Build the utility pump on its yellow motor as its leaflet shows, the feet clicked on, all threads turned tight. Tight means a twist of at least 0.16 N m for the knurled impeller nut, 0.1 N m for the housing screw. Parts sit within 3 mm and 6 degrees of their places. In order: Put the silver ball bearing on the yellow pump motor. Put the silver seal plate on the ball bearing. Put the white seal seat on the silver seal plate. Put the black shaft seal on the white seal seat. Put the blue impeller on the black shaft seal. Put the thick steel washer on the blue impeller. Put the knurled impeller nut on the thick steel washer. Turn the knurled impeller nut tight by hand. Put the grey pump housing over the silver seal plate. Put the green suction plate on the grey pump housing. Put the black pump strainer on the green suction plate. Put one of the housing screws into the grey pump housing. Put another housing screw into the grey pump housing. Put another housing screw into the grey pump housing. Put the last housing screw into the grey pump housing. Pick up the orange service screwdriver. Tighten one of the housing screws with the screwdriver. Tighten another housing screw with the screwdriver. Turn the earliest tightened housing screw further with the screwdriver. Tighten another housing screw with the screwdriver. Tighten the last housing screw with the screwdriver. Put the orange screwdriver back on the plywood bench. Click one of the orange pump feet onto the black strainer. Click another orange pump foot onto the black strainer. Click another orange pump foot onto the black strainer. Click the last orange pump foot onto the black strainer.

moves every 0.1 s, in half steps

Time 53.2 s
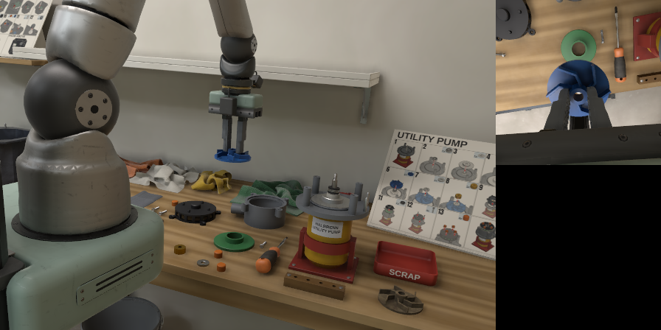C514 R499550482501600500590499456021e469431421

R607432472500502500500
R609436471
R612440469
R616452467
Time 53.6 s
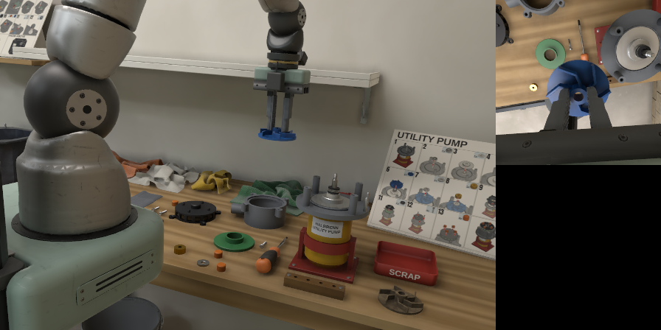C514 R523536476500600501589500455021e473431415

R618468467
R612506469
R603542474499502498500
R570570482
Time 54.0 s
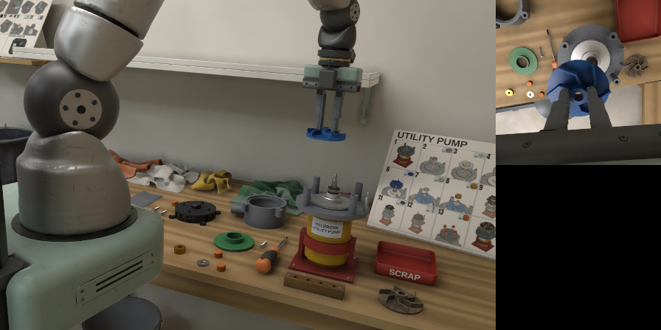C514 R547536469500600500589500455021e485436417

R536580491
R510566497
R502542499
R498518501
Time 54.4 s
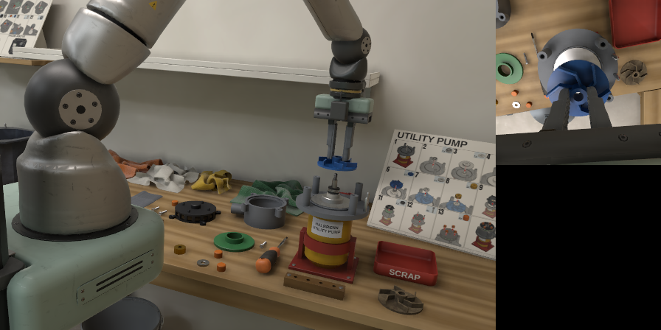C514 R552550467501600500589499454021e492442420

hold
hold
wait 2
R499508498501500502500
R499516498
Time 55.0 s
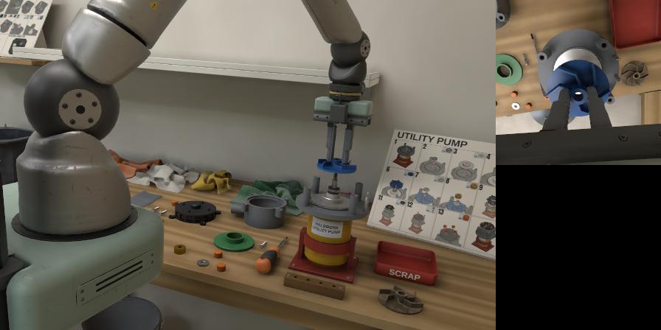C514 R552551467501600500589500455021e493442420

R499522498
R499524498
R500524500
R500526500
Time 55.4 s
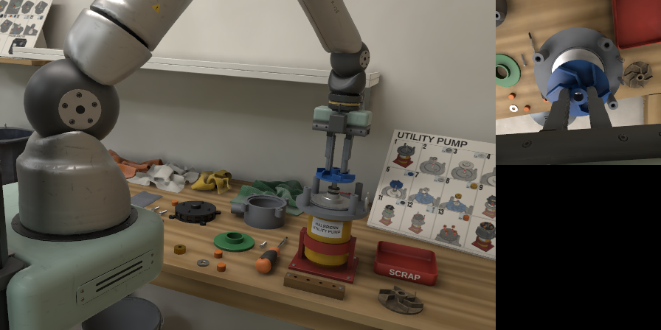C514 R552556467500600500589500454021e495444421

R500526500
R500522500
R500518500
R500512500
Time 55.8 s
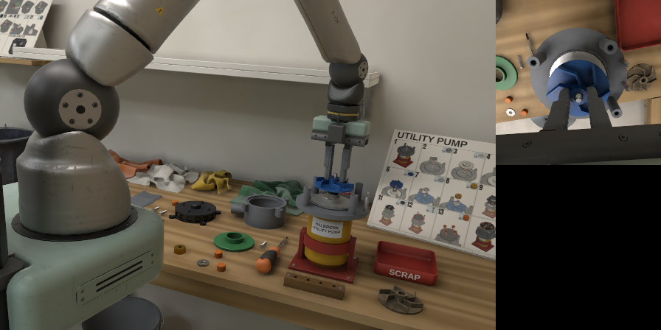C514 R552561467500600500589500454021e497446422

R500506500
hold
hold
R500500500
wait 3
R500500500500500500510
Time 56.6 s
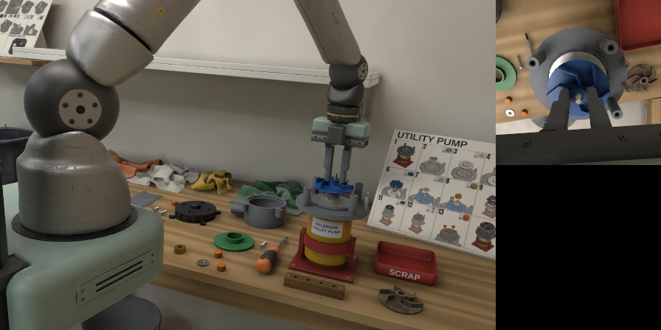C514 R552561467500600500589500454021e497446422

hold
hold
hold
R500492500
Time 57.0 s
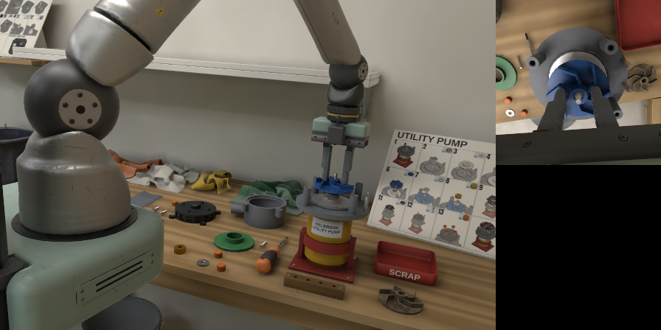C514 R552561467500600500589500454031e497446422

R500474500
R488452499500504500500
R460430496500512500500
R427436493498520501500
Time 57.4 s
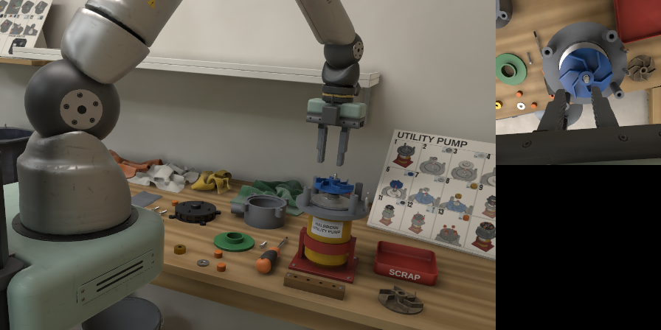C514 R546549466501600500586500449031e490440420

R397478488498528501500
R381522487501532502514
R378546486501534502500
R381558487500536500500
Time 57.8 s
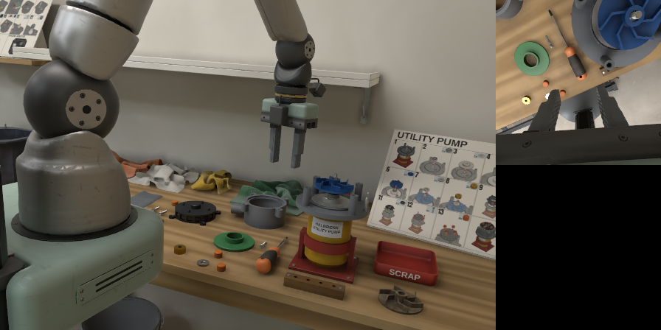C514 R524553464500600501573500432045e476433417

R386568489498538501500
R391574489498538501500
R398582489501538502500
R407590489501538502500
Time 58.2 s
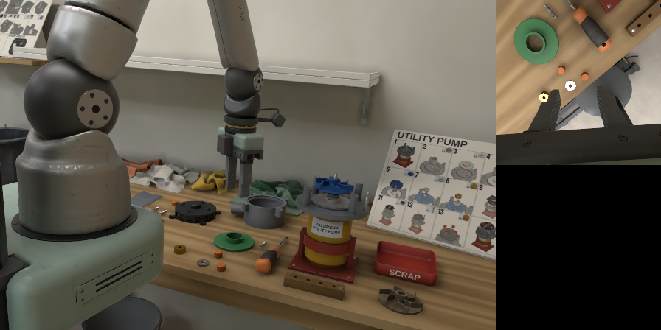C514 R497572461500600500548500412045e471433424

R418600490500534500500
R433606492500530500500
R454602494500524500500
R476584497500516500500
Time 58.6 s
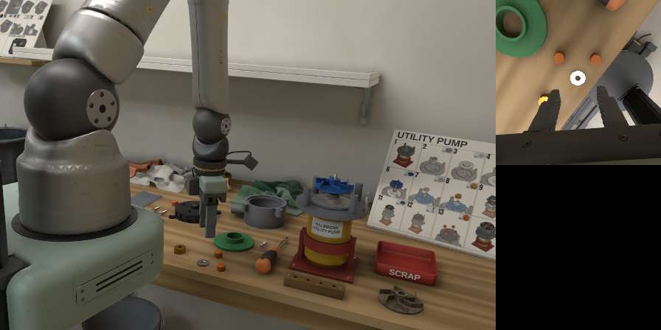C514 R484594460500600500528500404045e474445444

R488558499501508502500
R496532500501504502500
R500514500
hold
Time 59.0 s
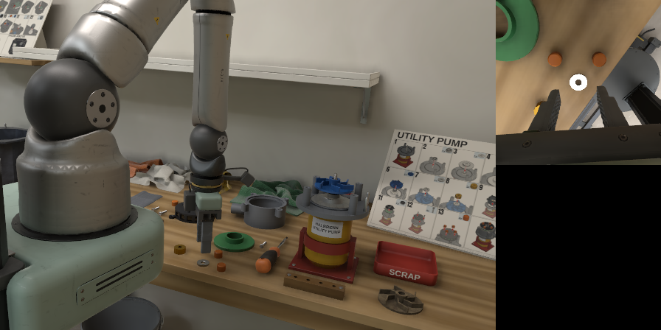C514 R483601460499600500526500403045e478452450

hold
R500512500
R500528500
R503536501499500498500
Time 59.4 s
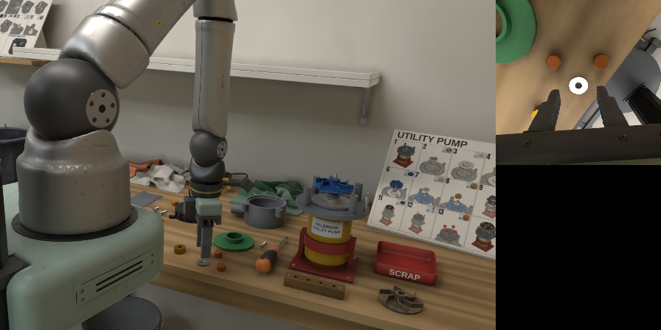C514 R483605460499600500526500403045e480455452

R502534499
R500530500
R500522500
R500512500
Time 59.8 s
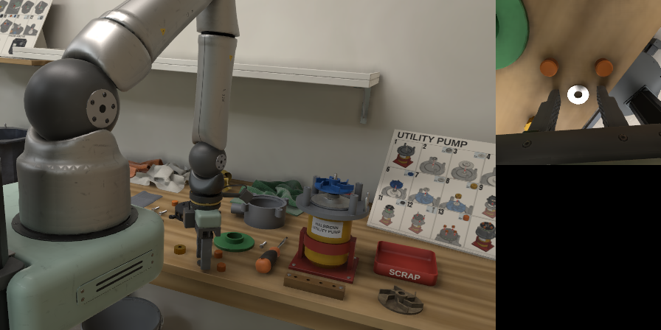C514 R484610460500600500526500403045e482461457

hold
hold
R500500500500500500460
R500500500500500500460
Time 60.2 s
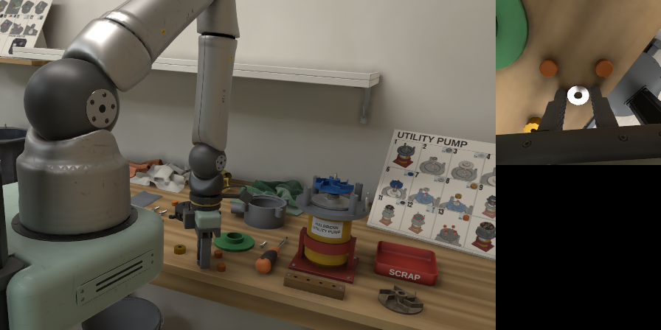C514 R484611460500600500526500403024e482461457

R500500500500500500469
hold
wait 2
R503480501
R508458503
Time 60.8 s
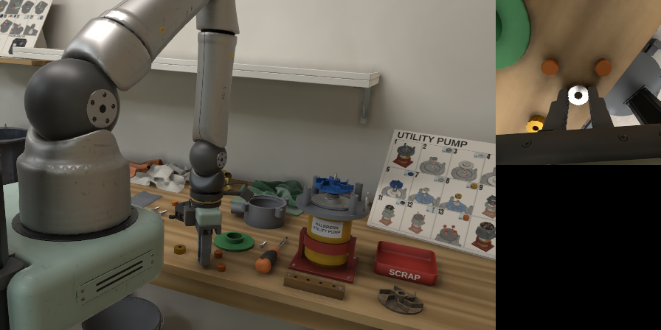C514 R484608460500600500526500403024e482460456

R531434504500502500500
R556414509500504500500
R573406512500506500500
R579408513500506500500
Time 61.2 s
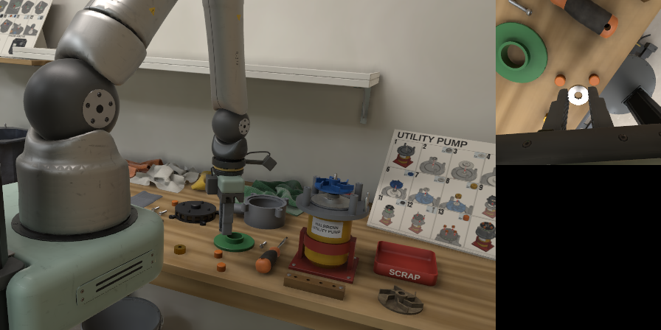C514 R497589462500600500522500403024e479446442

R584410515500506500500
R587412516500506500500
R589414515500506500500
R589414515500506500500
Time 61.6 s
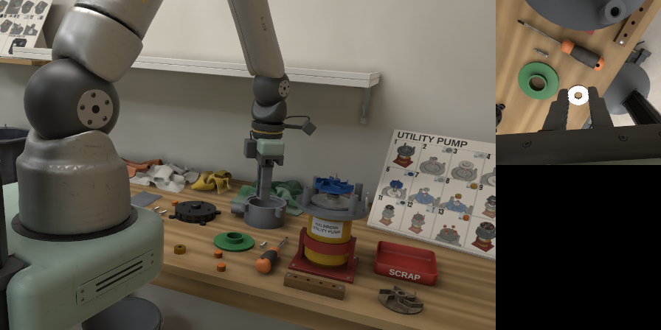C514 R516570465500600500518500402024e477438430

R589414515500508500500
R590416514499508498500
R593420515499506498500
R595424514500506500500
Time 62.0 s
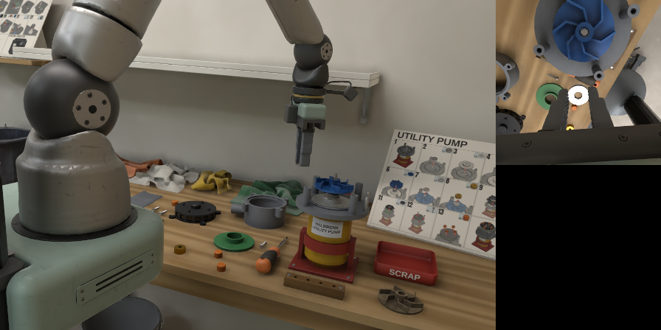C514 R536551468500600500513500401024e479436425

R599436510500506500500
R598458503500506500500
R563508495e541524506
R520554487500502500500e532520506
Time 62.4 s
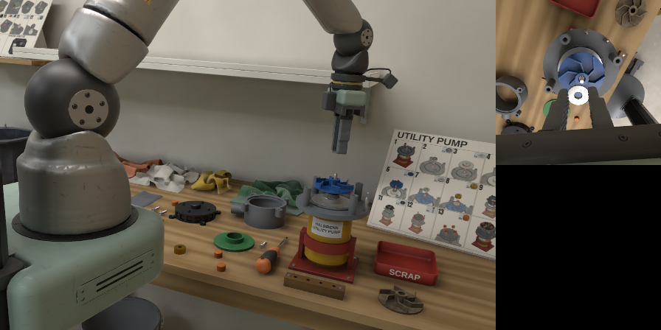C514 R553547468500600500509500400024e487441426

R499556489
R495536496
R496518497
hold
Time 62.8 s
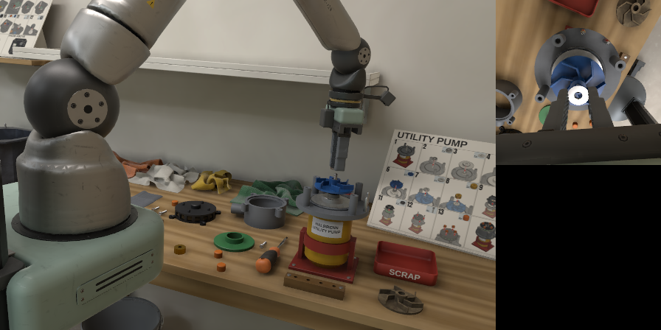C514 R552554467500600500509500400024e490443427

hold
hold
R498506501
R499512503
R499516503
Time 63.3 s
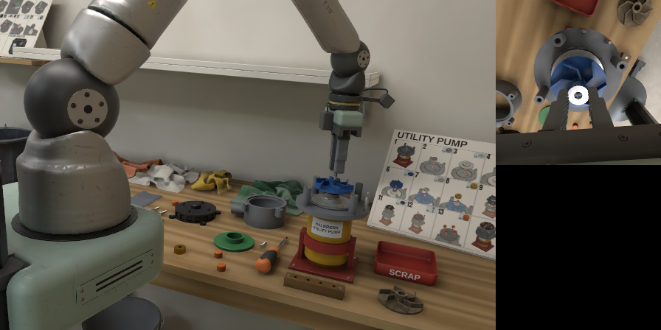C514 R552556467500600500509500400024e490444428

R500516500
R500516500
R500514500
R500510500
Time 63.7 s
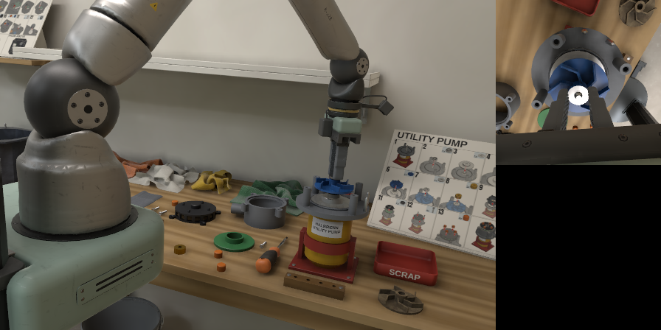C514 R552559467500600500509500400024e492445429

R500508500
hold
hold
R500500500
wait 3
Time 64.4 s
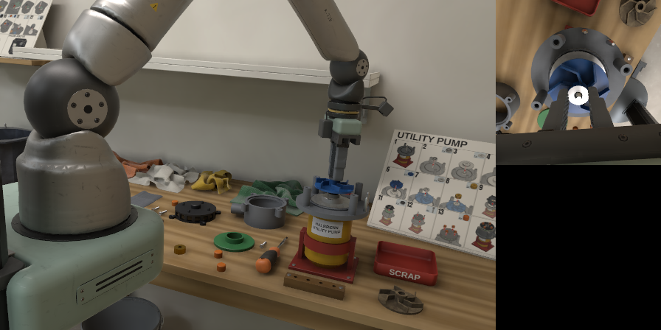C514 R552560467500600500509500400024e492445429

R500500500500500500510
hold
hold
R500484500500498500500
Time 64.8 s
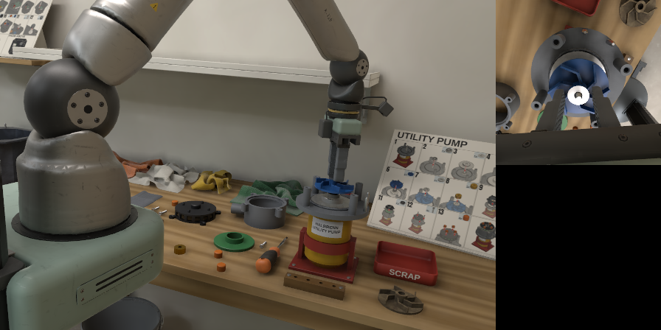C514 R552560467500600500509500400034e492445429

R494466501500494500500
R458470501500478500500
R412488505500456500500
R386512507500434500500
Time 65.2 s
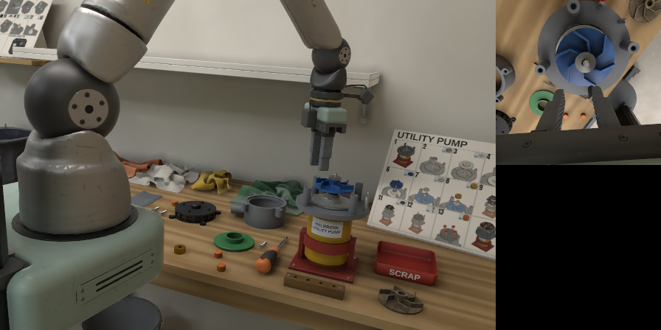C514 R539555468500600500533500406034e485440425

R382538507500422500511
R385556507500412500500
R385560507500404500500
R386562507498400501500
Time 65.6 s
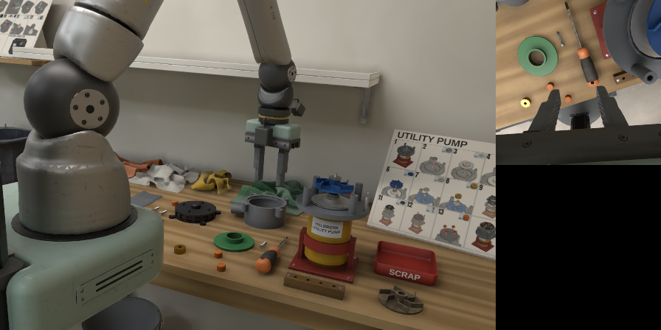C514 R514567470501600500586499448045e480437425

R389564507498400501500
R389568507500400500500
R389568507501402502500
R391570507499408503500
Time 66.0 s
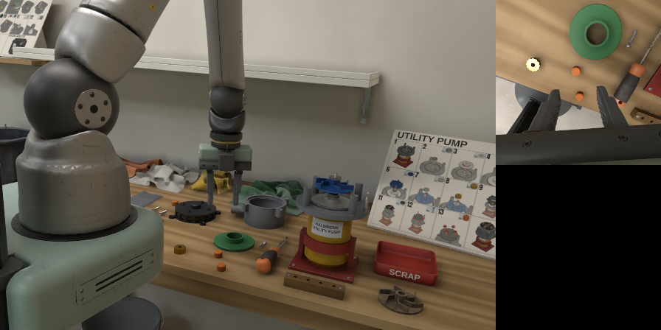C514 R489582471500600500598500521045e479440433

R395572506500416500500
R408572505500432500500
R426566504500450500500
R454552503500468500500
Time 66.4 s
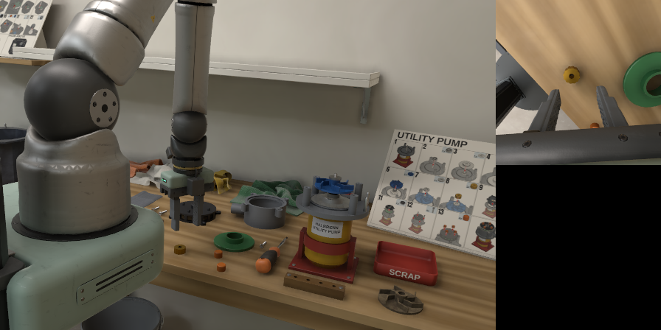C514 R471597473500600500577500564045e472449450

R476536501500482500500
R491518500
R498506501
hold
hold
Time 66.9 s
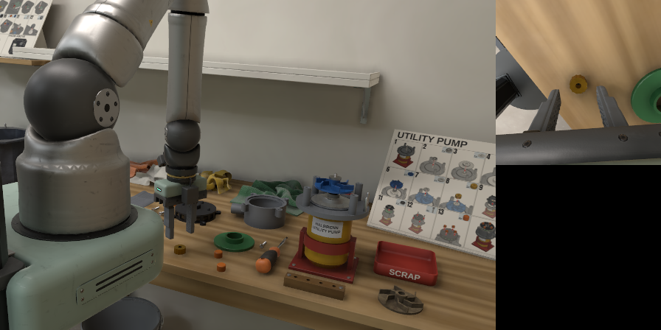C514 R469600473500600500574500567045e468453456

R502512499
R501528497
R502536499501498502500
R502534499
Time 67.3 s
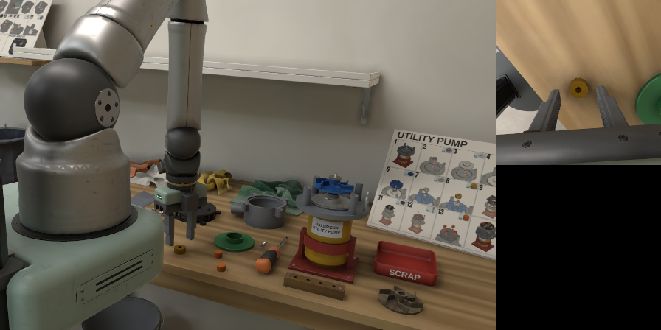C514 R469605472500600500574500568045e468457460

R502528499
R500522500
R500512500
hold
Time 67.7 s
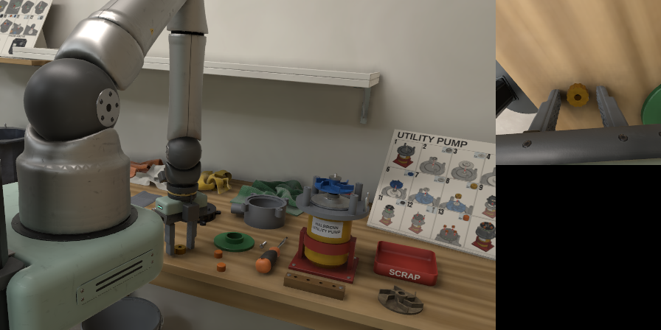C514 R469610472499600500573500568045e467461464

hold
R500500500500500500460
R500500500500500500460
R500500500500500500469
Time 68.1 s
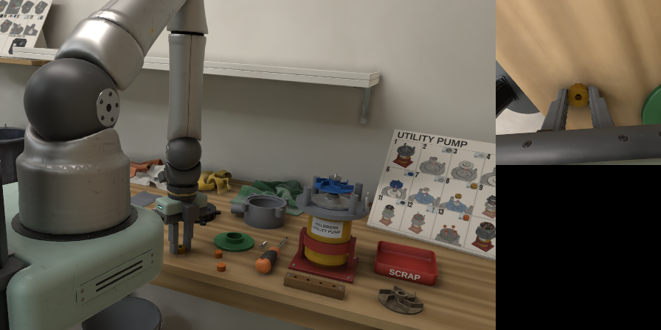C514 R469610472499600500573500568025e467461464

hold
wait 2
R500480500
R500454500500498500500
R506420499500490500500
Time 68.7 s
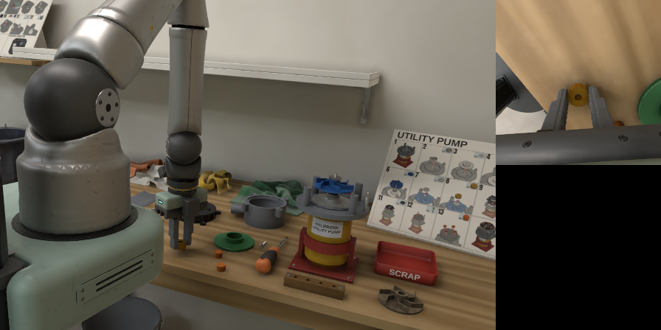C514 R469605472500600500573500568025e468457460

R517394498500484500500
R530380498500480500500
R543380496500476500500
R556386496500472500500
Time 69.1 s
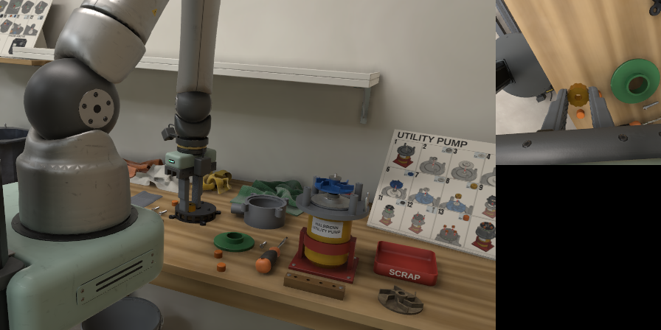C514 R474584472500600501564500577025e477440433

R565390496500470500500
R577398497498468501500
R586404496498466501500
R592410495501466502500
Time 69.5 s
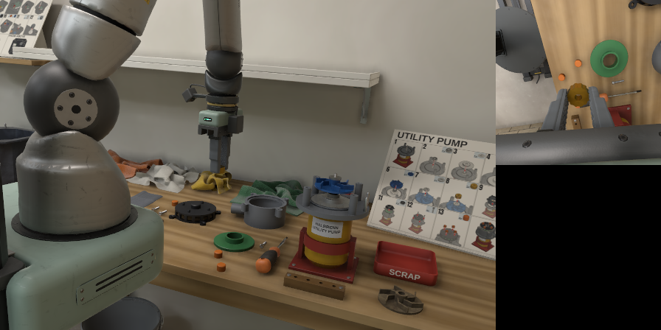C514 R492558471500600500542500591025e478432412

R597416495501466502500
R601422495500466500500
R605428495500466500500
R609436493500466500500
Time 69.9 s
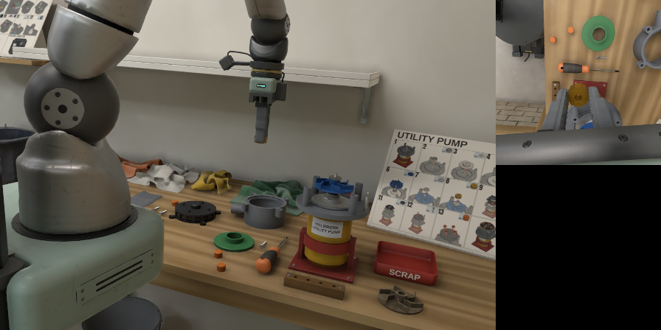C514 R514540469499600500517500599025e480431402

R615444493500468500500
R621460494500470500500
R621484494499472498500
R607532494499474498500
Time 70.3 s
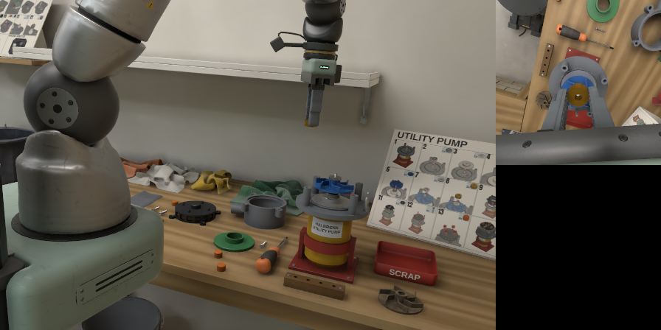C514 R540531468499600500494500600025e493437400

R583572496502476499500
R551590499502480499500
R522588500499486498500
R505566502499492498500
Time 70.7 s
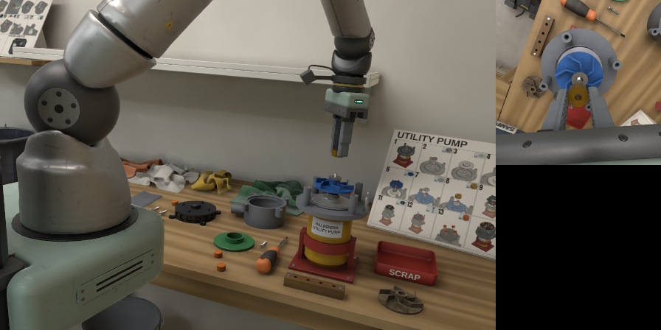C514 R552546467499600500480500598025e507448401

R500540500
R497518499
hold
hold
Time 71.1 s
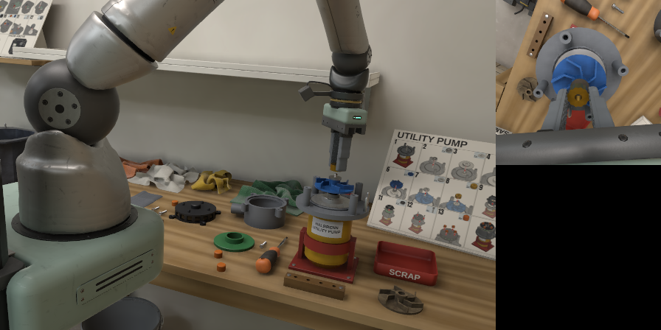C514 R552554467500600500478500597025e509450402

hold
R501504502
R501508502
R499510503
R498510501
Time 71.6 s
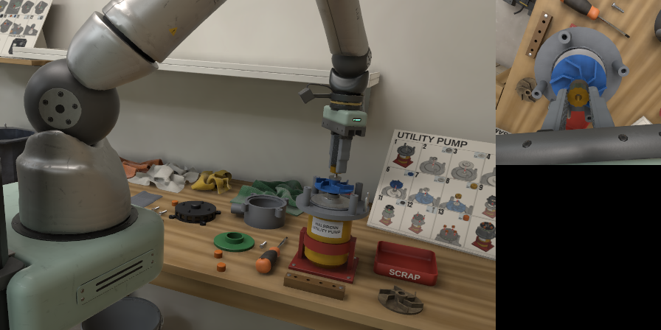C514 R552555467500600500478500597025e509450403

R500510500
R500508500
R500506500
hold
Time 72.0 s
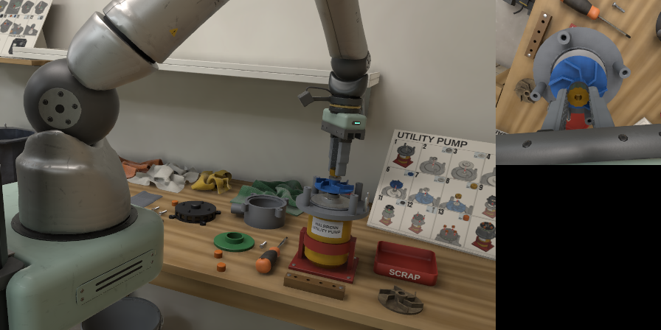C514 R552557467500600500478500597025e510451403

hold
R500502500502548499500e494496505
R500502500502598499500
R500502500501618502500
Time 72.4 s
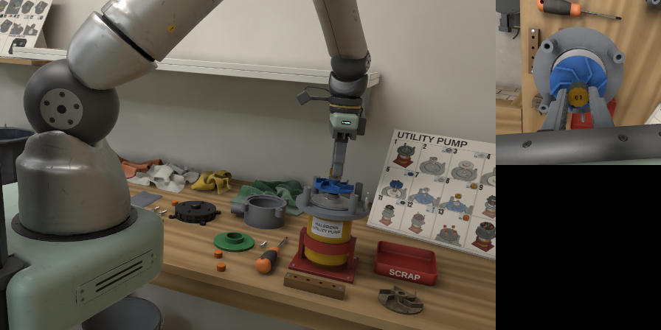C514 R552557467500600500524500597025e508449405

R500502500501618502500
R500502500500618500500
R500502500500618500500
R500502500500618500500
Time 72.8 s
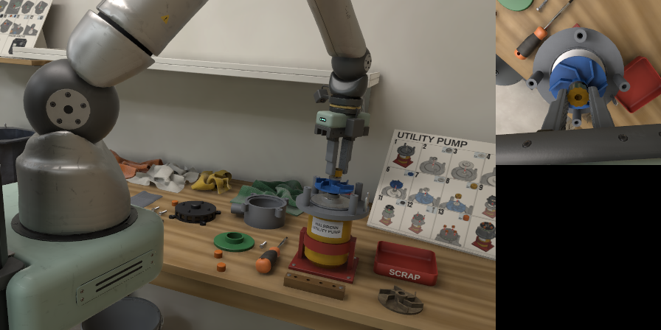C514 R552557467499600501591500542025e503446411

R500502500498618501500
R500502500498618501500
R500502500500618500500
R500502500501618502500
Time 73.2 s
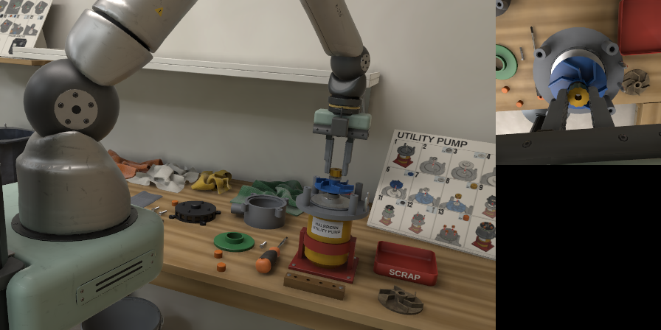C514 R552557467500600501589501455025e497444418

R500502500501618502500
R500502500498616501500
R500502500498616501500
R500502500501618502500
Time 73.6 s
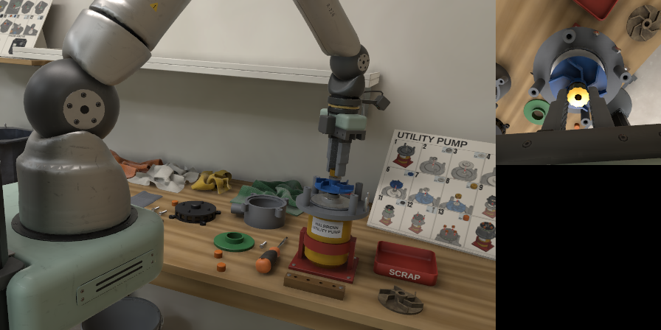C514 R552557467500600501521501402025e493444425

R500502500500618500500e485500523
R500502500500618500500
R500502500501618502500
R500502500501618502500
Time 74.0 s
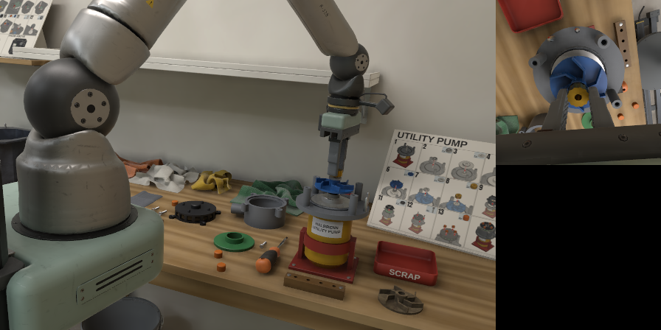C514 R552557467500600501437501422025e489444430

R500502500500618500500
R502502499498618501500
R502502499498616501500
R500502500500614500500
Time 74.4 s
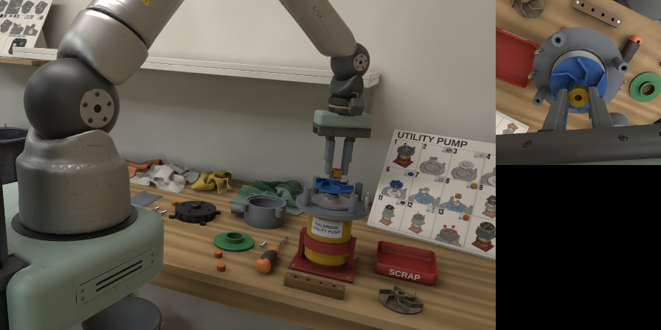C514 R552557467500600501400500500024e484446438

R500502500500602500511
R500502500500562500500
R501502502500522500500
hold
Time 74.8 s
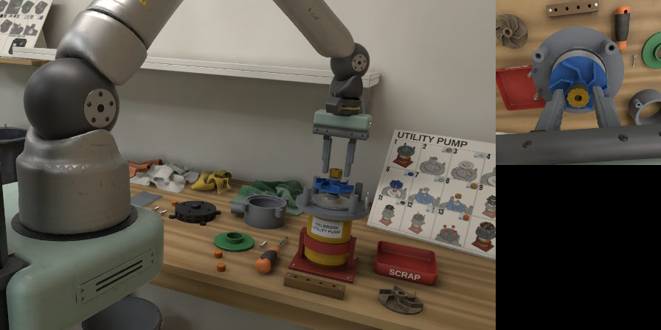C514 R552557467500600501407500538035e482447442

R500500500500490500500
R499498498500450500500
R499498498500406500500
R501498497500386500500
